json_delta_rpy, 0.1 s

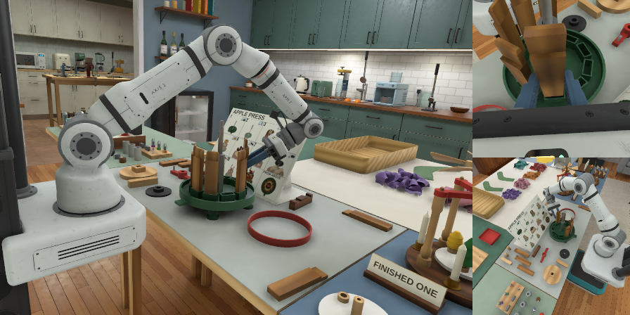R 513 -79 149, -68 47 -57, 57 82 0, 35. Base. Camera -151 -797 428, 63 73 -26, 77 -63 7

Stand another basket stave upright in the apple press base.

{"arm": {"position": {"x": 0.0, "y": 0.1, "z": -2.0}, "grip": 0.23}}
